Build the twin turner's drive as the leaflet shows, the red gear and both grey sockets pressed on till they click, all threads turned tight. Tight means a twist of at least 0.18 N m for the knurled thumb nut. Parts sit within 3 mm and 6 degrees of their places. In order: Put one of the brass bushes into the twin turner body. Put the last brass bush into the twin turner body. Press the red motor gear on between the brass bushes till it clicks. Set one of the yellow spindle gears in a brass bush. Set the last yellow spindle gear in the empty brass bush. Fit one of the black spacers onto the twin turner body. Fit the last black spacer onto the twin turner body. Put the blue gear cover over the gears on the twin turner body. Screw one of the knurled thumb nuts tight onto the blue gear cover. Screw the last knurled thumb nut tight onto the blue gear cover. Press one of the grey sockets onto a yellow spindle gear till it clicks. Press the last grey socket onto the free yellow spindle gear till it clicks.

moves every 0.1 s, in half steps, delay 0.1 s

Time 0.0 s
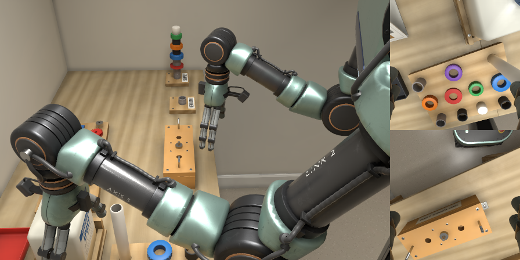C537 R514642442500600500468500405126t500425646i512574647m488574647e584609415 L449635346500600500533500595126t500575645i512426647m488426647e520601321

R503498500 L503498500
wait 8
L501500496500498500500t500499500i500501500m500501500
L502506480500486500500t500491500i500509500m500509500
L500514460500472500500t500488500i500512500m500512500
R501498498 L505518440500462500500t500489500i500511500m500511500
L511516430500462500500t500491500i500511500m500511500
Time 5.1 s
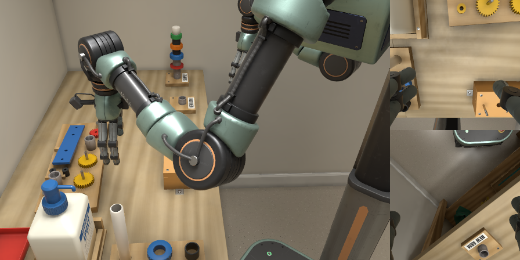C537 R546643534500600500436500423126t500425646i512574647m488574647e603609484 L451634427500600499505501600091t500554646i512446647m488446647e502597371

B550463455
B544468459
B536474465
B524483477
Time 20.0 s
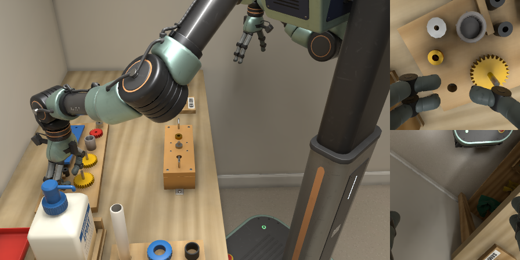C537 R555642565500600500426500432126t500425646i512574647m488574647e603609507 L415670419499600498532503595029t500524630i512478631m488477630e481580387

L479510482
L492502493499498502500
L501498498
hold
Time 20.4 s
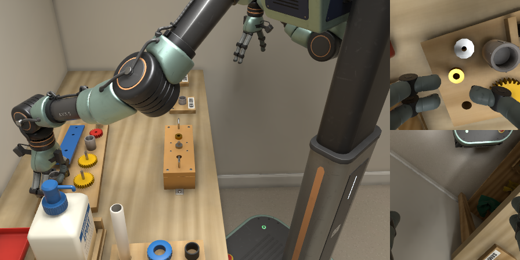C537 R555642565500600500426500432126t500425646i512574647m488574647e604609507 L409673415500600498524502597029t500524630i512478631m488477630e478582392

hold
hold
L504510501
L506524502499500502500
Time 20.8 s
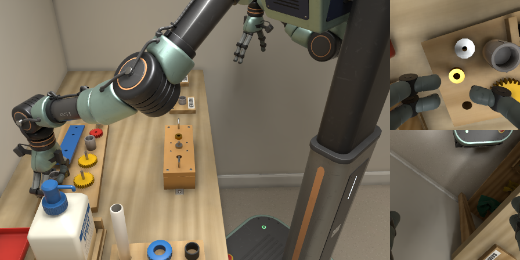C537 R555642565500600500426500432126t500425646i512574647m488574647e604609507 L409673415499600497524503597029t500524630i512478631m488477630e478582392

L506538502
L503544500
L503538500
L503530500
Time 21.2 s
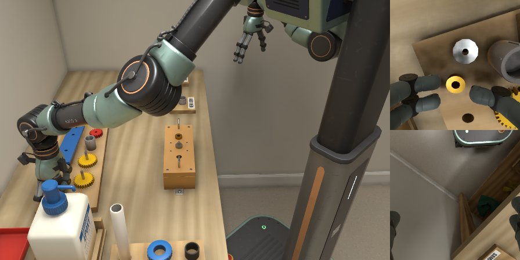C537 R555642565500600500426500432126t500425646i512574647m488574647e603609507 L410682415499600497524503597029t500524630i512478631m488477630e479586399

L501514498
hold
hold
hold
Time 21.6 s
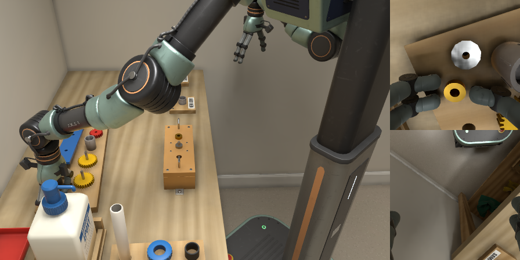C537 R555642565500600500426500432126t500425646i512574647m488574647e603609507 L410684415499600497524503597029t500523629i512478631m488477630e478587401

Lt500497500i500504500m500504500
Lt500496500i500505500m500505500
Li500505500
L503498500t500497500i500505500m500505500
Lt500497500i500505500m500505500
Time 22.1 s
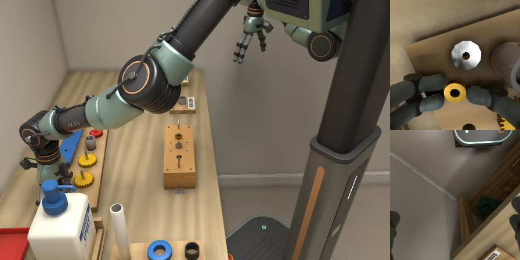C537 R555642565500600500426500432126t500425646i512574647m488574647e603609507 L410684415499600497524503597020t500520629i512483631m488482630e478587401

Li500505500
Lt500497500i500505500m500505500
Lt500501500i500502500m500505500
L503500500t500501500m500500499
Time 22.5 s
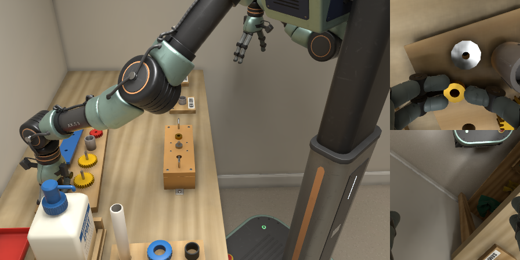C537 R555642565500600500426500432126t500425646i512574647m488574647e603609507 L410684415499600497524503597015t500518629i512487631m488486631e478587401

L503502500t500498499i500502499m500501499
Lt500497499
L503502500t500496500i500503499m500502500
hold
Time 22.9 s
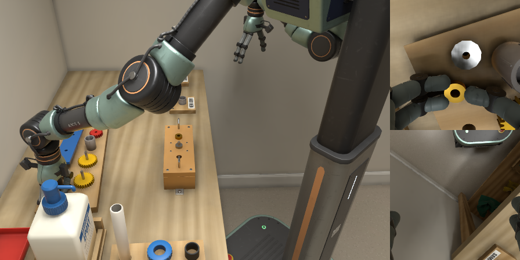C537 R555642565500600500426500432126t500425646i512574647m488574647e603609507 L410684415499600497524503597014t500518628i512487631m488487630e478587402

hold
L501504498
hold
hold
hold
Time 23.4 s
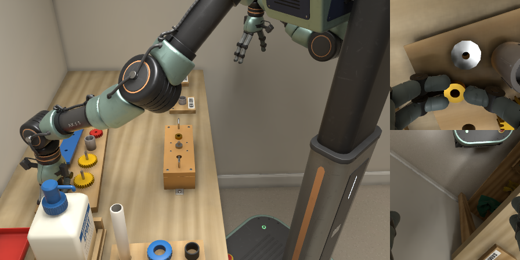C537 R555642565500600500426500432126t500425646i512574647m488574647e603609507 L410684415499600497524503597014t500518629i512487631m488486631e478587402

L503500500
L503494500
L501480498m500503498
L503462500
L519444506500506500500
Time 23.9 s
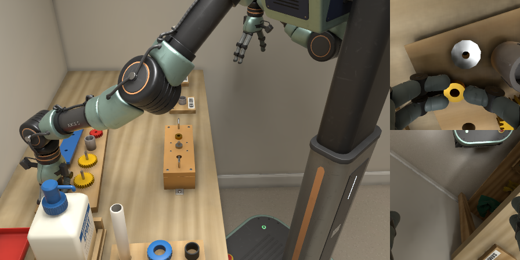C537 R554642565500600500426500432126t500425646i512574647m488574647e603609507 L409682415499600497524503597014t500517629i512487631m488486631e479586398

L541436514500512500500
L568444525500522500500
L590458534500532500500
L603472540500538500500
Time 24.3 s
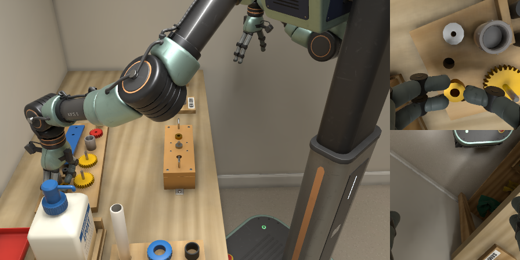C537 R555642565500600500426500432126t500425646i512574647m488574647e604609507 L416672418498600497531504595014t500517630i512487631m488486631e482581387

L605480541501540498500
L603488540501538498500
L606492540501540498500
L606494540500538500500
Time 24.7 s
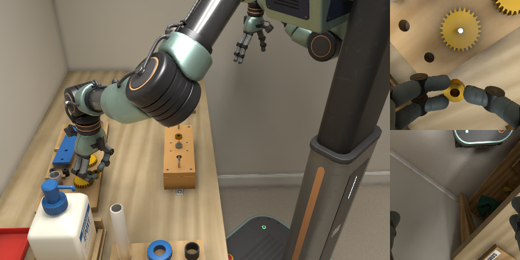C537 R555642565500600500426500432126t500425646i512574647m488574647e603609507 L440668426497600497559504581014t500517630i512487631m488486631e490574374

L603494540498538499500
L603492540498538499500
L603492540500538500500
L606494540501538498500
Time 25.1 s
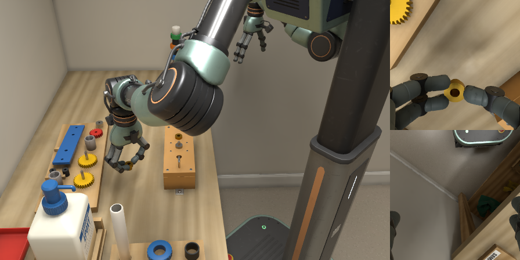C537 R555642565500600500426500432126t500425646i512574647m488574647e603609507 L458667433497600497576504565014t500517630i512487631m488486631e498578372

L606496540501538498500
L600498537500538500500
L593502534500534500500
L576508529500526500500
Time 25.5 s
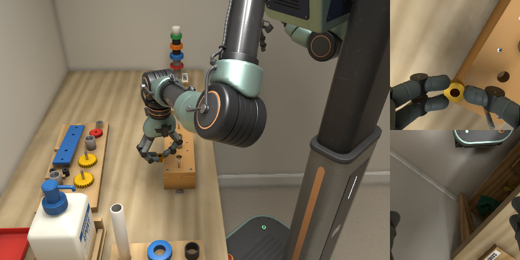C537 R555642565500600500426500432126t500425646i512574647m488574647e603609507 L481667441496600499592504539014t500517630i512487631m488486631e524590376

L552512519500516500500
L526512510
L509512502
L500512500
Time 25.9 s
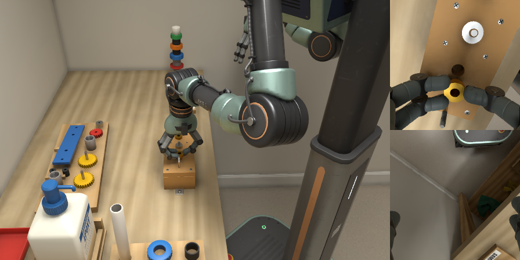C537 R555642565500600500426500432126t500425646i512574647m488574647e603609507 L490669445496600499595504530014t500517630i512487631m488486631e536593381

L500510500
L503506500500500500500
hold
L501502498
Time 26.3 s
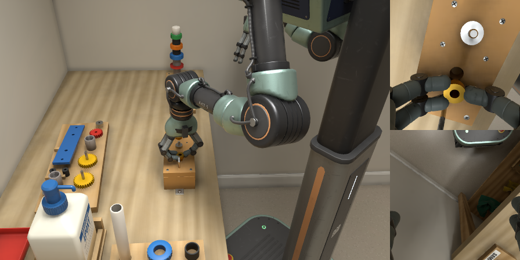C537 R555642565500600500426500432126t500425646i512574647m488574647e603609507 L490670445496600499595504530013t500517629i512487631m488487630e537594382

hold
L500502500498500499500t500496498i500503499
L500498503490500496500t500493496i500506497m500505498
L499496507481500494500t500491495i500508496m500507497
